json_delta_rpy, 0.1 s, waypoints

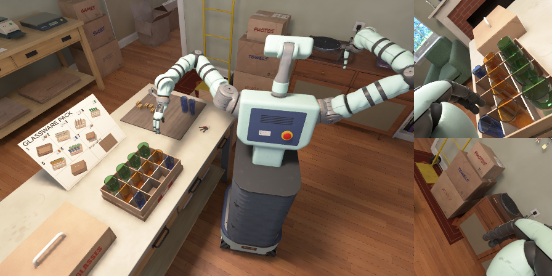R 430 -348 1154, 0 0 -100, 100 0 0, 81, tips 13 -10 103, 18 89 104, 3 90 105. L -42 531 1005, -1 2 -100, 100 -3 -1, 69, tips 12 2 105, 18 -80 105, 3 -80 106. Base. Camera -826 162 1768, 69 12 -71, 17 -99 -1

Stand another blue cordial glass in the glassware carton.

{"right": {"position": {"x": -0.4, "y": 0.5, "z": 0.3}, "rotation": {"roll": 0.0, "pitch": -0.1, "yaw": 0.0}}, "left": {"position": {"x": 53.4, "y": -2.1, "z": 1.4}, "rotation": {"roll": -0.5, "pitch": -0.4, "yaw": -2.0}, "grip": 0.85, "thumb": {"thumb_x": 0.1, "thumb_y": -0.1, "thumb_z": 0.0}, "index": {"index_x": 0.0, "index_y": -0.1, "index_z": 0.4}, "middle": {"middle_x": 0.0, "middle_y": -0.2, "middle_z": 0.0}}, "base": {"forward": -0.3, "left": 0.4, "turn_left": 0.0}}
